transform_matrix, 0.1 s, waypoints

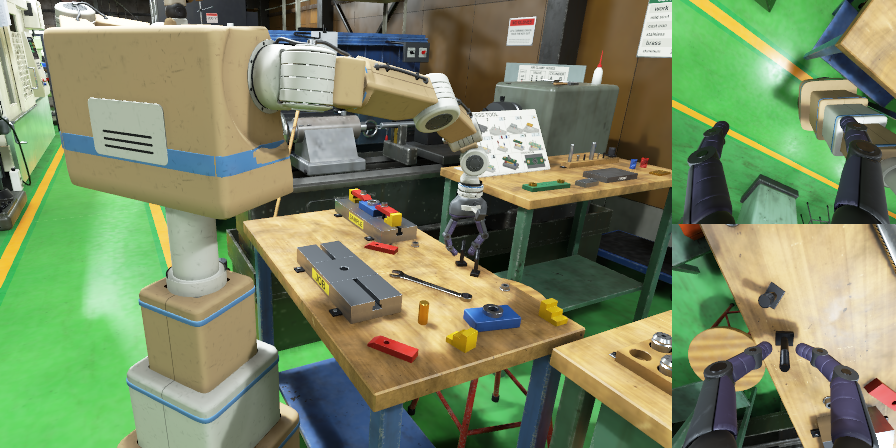R 477 -457 42, 0 0 -100, -56 83 0, 27, tips 0 -22 146, 0 21 147. L 325 399 241, 0 0 -100, 0 -100 0, 126, tips 0 75 146, 0 -74 147. Base. Camera -642 -706 520, 82 46 -35, 49 -87 1
right matrix: -0.832 -0.555 0.002 0.477 -0.555 0.832 0.000 -0.457 -0.002 0.000 -1.000 0.042; gripper: 0.027; thumb: 0.000 -0.022 0.146; index: 0.000 0.021 0.147
left matrix: 1.000 0.000 -0.002 0.325 0.000 -1.000 0.000 0.399 -0.002 0.000 -1.000 0.241; gripper: 0.126; thumb: 0.000 0.075 0.146; index: 0.000 -0.074 0.147
base: 0.000 0.000 0.000

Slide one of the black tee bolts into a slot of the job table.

right matrix: -0.837 -0.546 0.002 0.476 -0.546 0.837 -0.001 -0.457 -0.001 -0.002 -1.000 0.042; gripper: 0.025; thumb: 0.000 -0.020 0.146; index: 0.000 0.019 0.147
left matrix: 1.000 0.000 -0.001 0.325 0.000 -1.000 0.000 0.399 -0.001 0.000 -1.000 0.241
base: 0.000 0.000 0.001
